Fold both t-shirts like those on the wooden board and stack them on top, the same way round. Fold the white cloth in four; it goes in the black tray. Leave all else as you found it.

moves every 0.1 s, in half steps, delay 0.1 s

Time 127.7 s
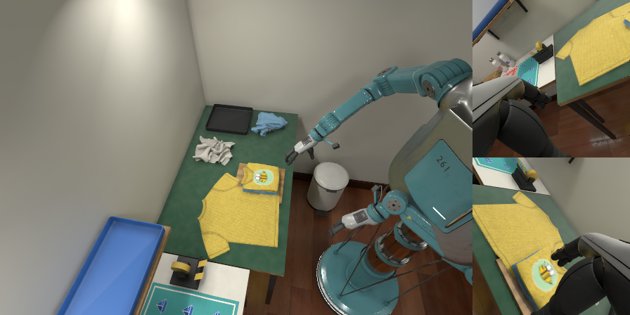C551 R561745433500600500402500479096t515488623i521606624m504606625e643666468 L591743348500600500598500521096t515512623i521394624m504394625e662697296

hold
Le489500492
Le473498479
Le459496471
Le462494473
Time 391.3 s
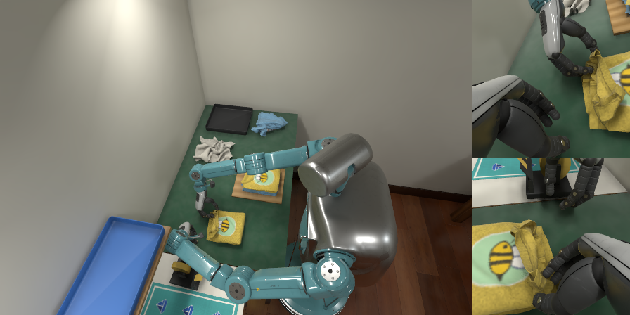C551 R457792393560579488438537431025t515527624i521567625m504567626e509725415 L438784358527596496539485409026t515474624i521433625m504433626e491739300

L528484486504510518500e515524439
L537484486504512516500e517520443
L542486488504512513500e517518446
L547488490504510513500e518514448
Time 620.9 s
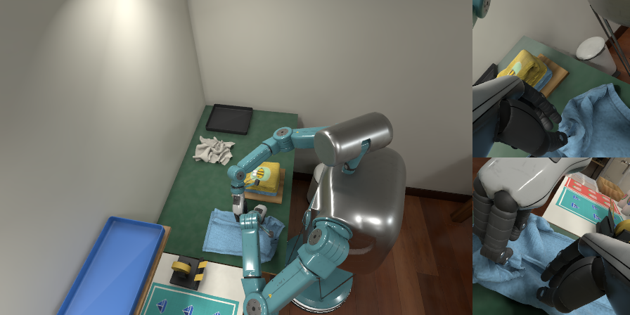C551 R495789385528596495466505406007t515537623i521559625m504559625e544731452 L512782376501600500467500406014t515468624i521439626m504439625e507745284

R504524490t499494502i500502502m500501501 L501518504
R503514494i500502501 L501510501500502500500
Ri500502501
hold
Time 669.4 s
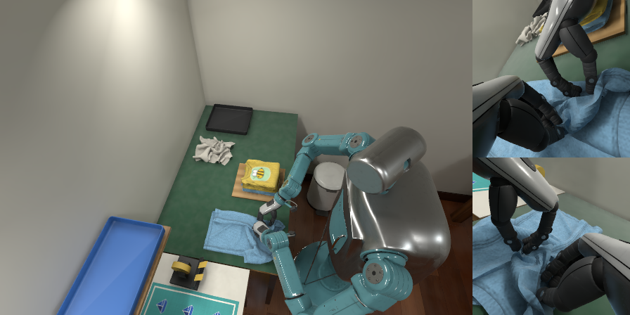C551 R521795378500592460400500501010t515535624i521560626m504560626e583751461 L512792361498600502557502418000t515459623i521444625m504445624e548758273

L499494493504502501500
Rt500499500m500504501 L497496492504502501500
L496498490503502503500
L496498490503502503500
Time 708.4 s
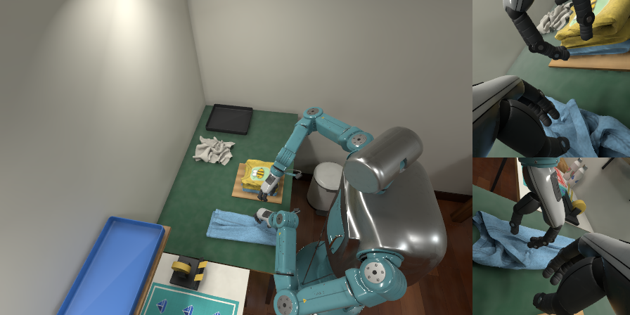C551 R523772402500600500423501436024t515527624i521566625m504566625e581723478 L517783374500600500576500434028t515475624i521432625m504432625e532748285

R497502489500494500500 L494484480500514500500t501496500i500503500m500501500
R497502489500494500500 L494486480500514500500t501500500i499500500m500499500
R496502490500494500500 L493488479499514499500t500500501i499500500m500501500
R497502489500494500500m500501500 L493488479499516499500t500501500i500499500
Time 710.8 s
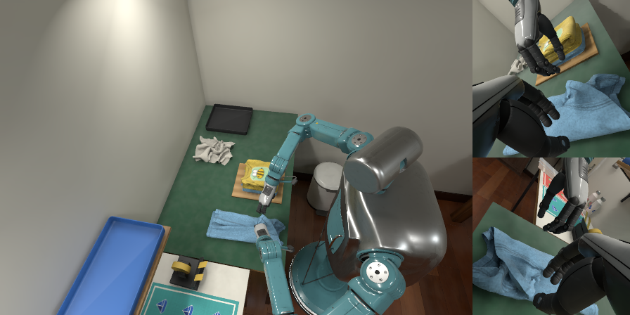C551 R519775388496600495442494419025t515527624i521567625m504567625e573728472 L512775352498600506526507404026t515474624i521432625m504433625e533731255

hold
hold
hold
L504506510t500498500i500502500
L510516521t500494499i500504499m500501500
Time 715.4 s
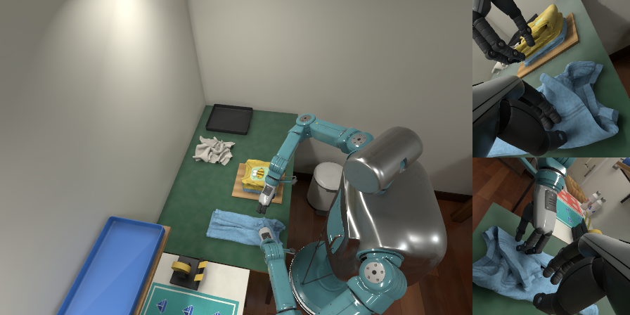C551 R519775388496600495442494419025t515527624i521567625m504567625e573728472 L517795356499600506525506403013t516466624i521439625m504437625e537741259

L499502490
hold
hold
hold
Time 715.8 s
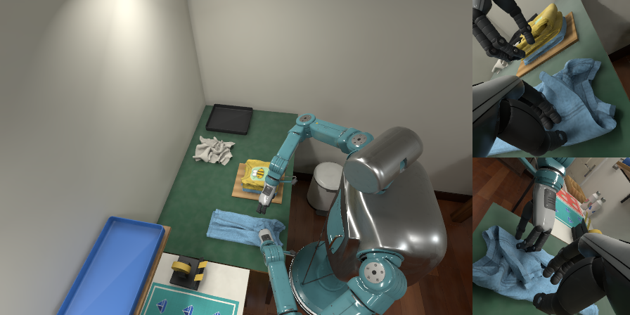C551 R519775388496600495442494419025t515527624i521567625m504567625e573728472 L517795354499600506525506403013t516466624i521439625m504437625e537741258

hold
L500490500
L500478500t500501500
L499466499t500502500i500499500
L499458496t500503500i500498500m500499500
L503454491t500505500i500495500m500497500
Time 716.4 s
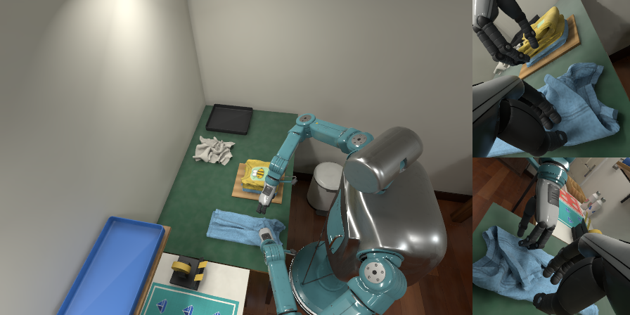C551 R519775388496600495442494419025t515527624i521567625m504567625e573728472 L517791354499600506525506403013t515467624i521439625m504437625e537740257

L506456489i500497500m500498500
L508460489t500504500i500496500m500497500
L508464489t500503500m500497500
L507472490
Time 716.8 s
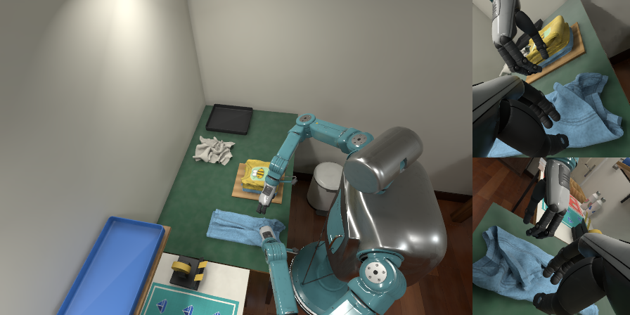C551 R519775388496600495442494419025t515527624i521567625m504567625e573728472 L518782352499600506525506403021t515472624i521435625m504435625e536736255

L506480491
L503490494
hold
hold
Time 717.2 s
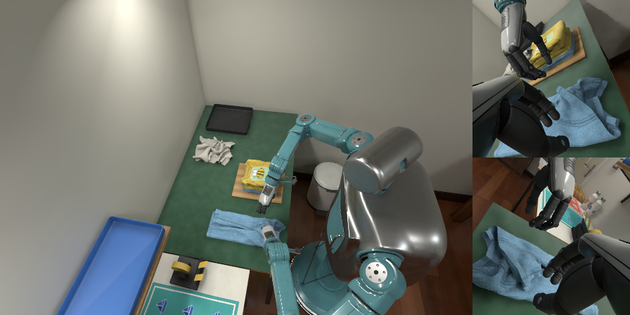C551 R519775388496600495442494419025t515527624i521567625m504567625e573728472 L519777350499600506525506403025t515473624i521433625m504432625e536733253

R513504493499498501500t500499500 L507504501503500500500
R527510484i500501500m500501500 L516508501504502501500t500501500i500499500
R538518476496496501500e510512501 L523514500504504501500
R544526473494494503500t500499500 L525522500507504501500i500499500m500499500
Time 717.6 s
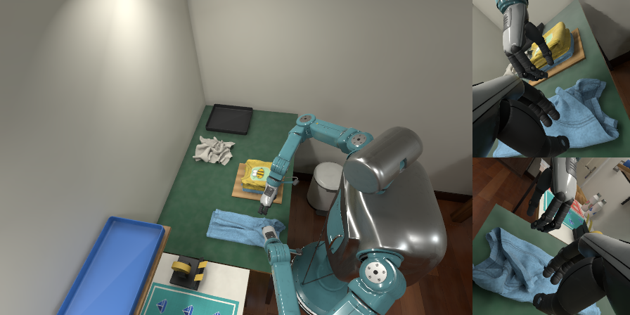C551 R521776387496600494443493418026t515526624i521567625m504568625e573729472 L521778351498600507524507403026t515474624i521433625m504432625e537734252

R541532476494494503500 L524530501507504501500
R535536476494494503500 L523532500506506503500
R527540481 L518534501504504501500
R518540487 L511534503
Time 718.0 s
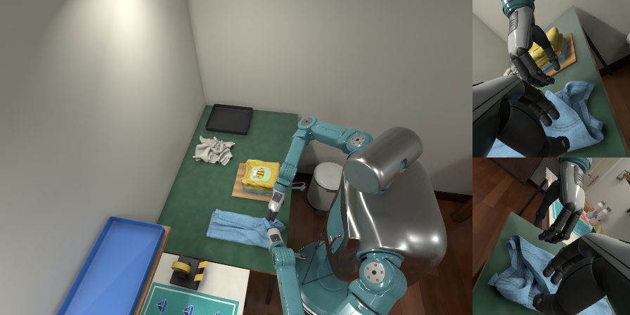C551 R529782381494599490446488417027t515526624i521568625m504568625e577733471 L526783351497599512521512403027t515474624i521432625m504432626e541737250

R511534491 L509530503
R507526496 L504524501
R504516499 L503514500
hold
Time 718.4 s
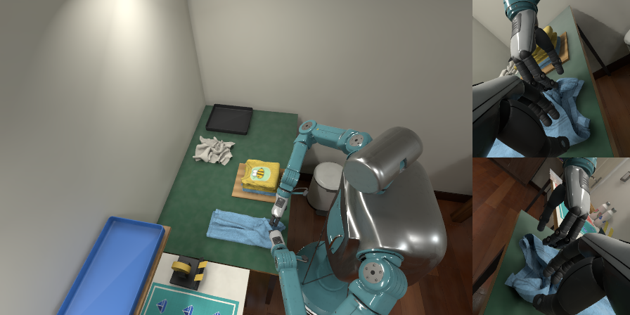C551 R532790379494599490447488416027t515526624i521568625m504568625e579738470 L528790351497599513520513403027t515474624i521432625m504432626e543740250

hold
hold
R500508500 L500508500
R500516500 L500516500
R501520499 L500520500499500499500
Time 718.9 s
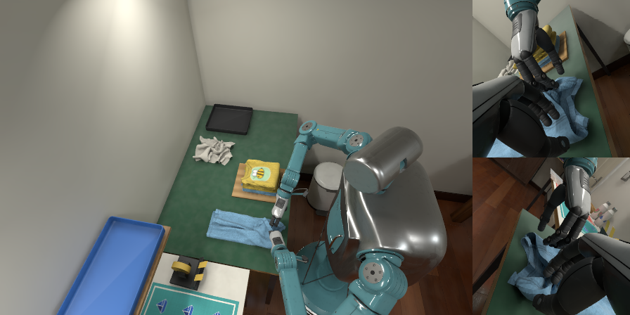C551 R533791379494599490447488416027t515526624i521568625m504568625e579738470 L528791351497599513520513403027t515474624i521432625m504432626e543741250

R501518499501500501500 L500518500
L500510500
R501504501 L500504500499502501500
hold
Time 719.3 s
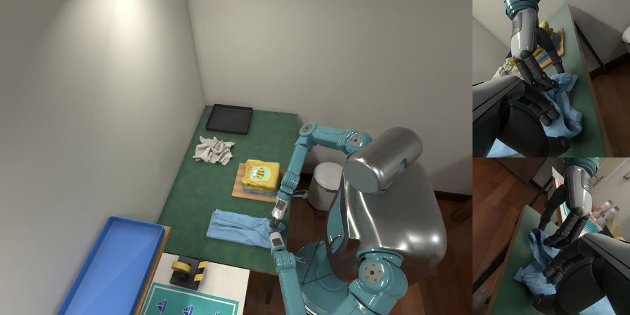C551 R533794379493599490447488416027t515526624i521568625m504568625e579740469 L528794351498599512520512403027t515474624i521432625m504432626e544742251

L499500501500500500500
hold
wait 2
L500502500
R499502499 L500504500
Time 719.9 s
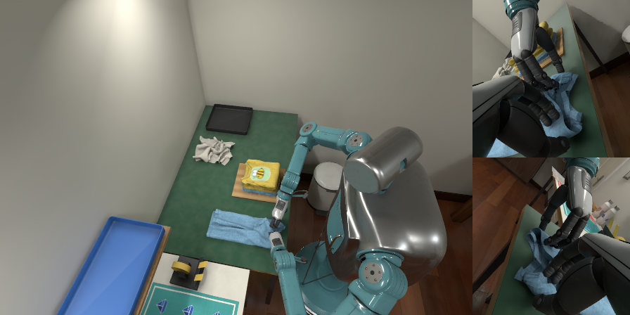C551 R533794379493599490447488416027t515526624i521568625m504568625e580740469 L528794351498599512520512403027t515474624i521432625m504432626e543742251

R499504499 L500504500
L500504500
L500506500
R500502500 L500506500
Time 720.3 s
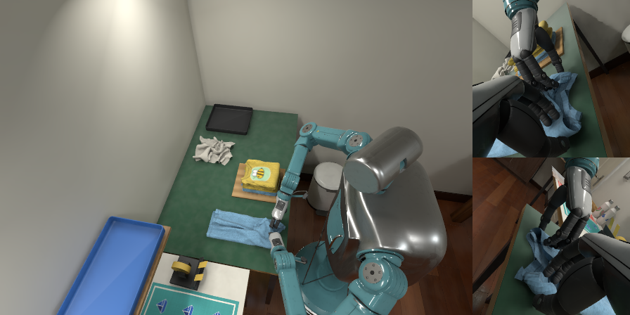C551 R533795379493599490447488416027t515526624i521568625m504568625e580740469 L528795351498599512520512403027t515474624i521432625m504432626e544742251

R500504500 L501506501
L501504501
R500502500 L500506500
R500502500 L500506500
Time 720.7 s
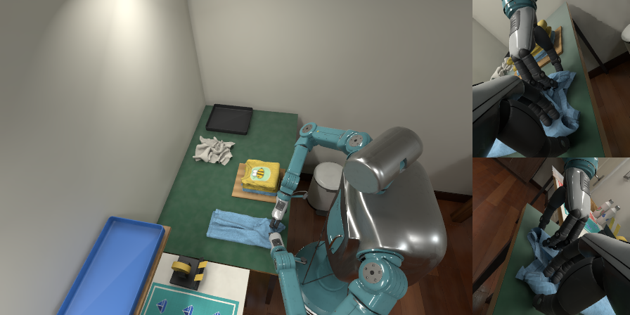C551 R533795379493599490447488416028t515526624i521568625m504568625e580740469 L528796352498599512520512403027t515474624i521432625m504432625e544743252

R500504500 L500506500
L500506500
hold
Lt500501501
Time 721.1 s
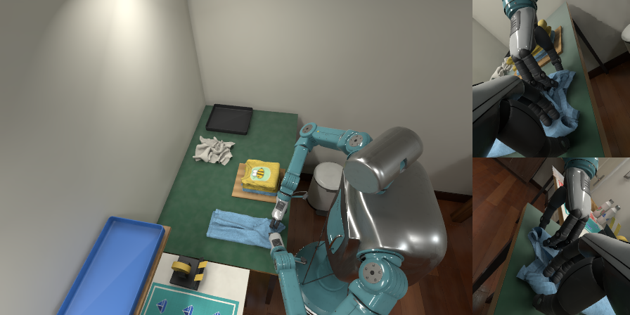C551 R533796379493599490447488416028t515526624i521568625m504568625e580740469 L528797352498599512520512403027t515474624i521432625m504432625e544743252

hold
L500506500
hold
Rt500502500i500498500m500498500 Lt500499500i500502500m500502500
R500502500t501504500 Lt501495499
Rt500501500i500499500 L500504500t501489498i500505499m500504499
R499502499t500503499i500498499m500498499 Lt501485496i500507498m500504498
R497502500t500506498i500496499m500497499 Lt501490498
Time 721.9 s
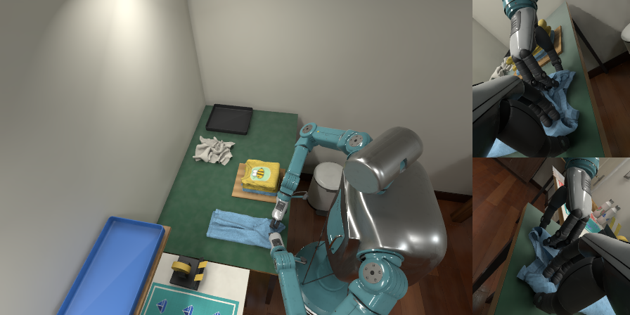C551 R533796379493599490447488416023t515528624i521567625m504567625e580741469 L528797352498599511520512403022t515471624i521434625m504434625e544743252

R499502501t500505499 Lt500498500i500502500m500502500
R500502500t500504500 L499502499t500503501i500498501m500500501
L499504499t500504501
R500504500t500500501 Lm500501500
